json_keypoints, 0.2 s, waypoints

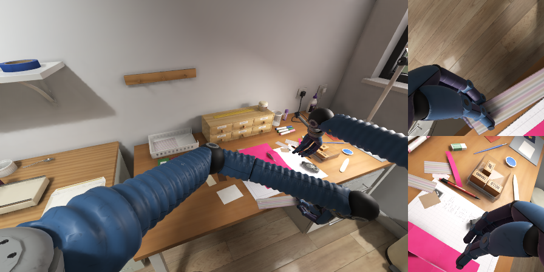R 886 -95 119, -8 40 -91, 64 -68 -36, 20, tips 15 24 144, 23 59 143, 6 59 142, -10 60 137. L 660 -133 27, 65 64 -42, 30 30 91, 3, tips 15 -29 144, 23 -45 142, 6 -48 142, -10 -43 138. Camera 97 36 677, 73 37 -57, 44 -90 -2
{"right": {"points": [896.4, -143.0, 228.6, 873.6, -81.5, 126.1, 899.1, -108.7, 111.9], "thumb": [14.8, 24.4, 144.4], "index": [22.8, 59.3, 142.7], "middle": [6.1, 59.3, 141.9], "ring": [-10.5, 59.8, 137.3]}, "left": {"points": [582.6, -209.3, 77.2, 663.5, -129.4, 37.2, 656.7, -136.2, 16.4], "thumb": [15.2, -28.7, 144.1], "index": [22.9, -45.3, 142.3], "middle": [5.9, -48.0, 142.0], "ring": [-10.5, -42.7, 138.0]}}

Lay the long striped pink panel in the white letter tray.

{"right": {"points": [896.5, -142.6, 228.4, 873.5, -81.0, 126.0, 899.3, -108.5, 111.6], "thumb": [14.8, 23.5, 143.8], "index": [23.0, 58.5, 142.0], "middle": [6.2, 59.2, 142.8], "ring": [-10.2, 61.1, 138.2]}, "left": {"points": [582.2, -208.6, 79.2, 663.2, -129.6, 38.0, 657.1, -135.6, 19.5], "thumb": [15.1, -30.0, 144.1], "index": [22.7, -43.7, 141.6], "middle": [5.9, -47.1, 142.0], "ring": [-10.4, -42.2, 137.8]}}
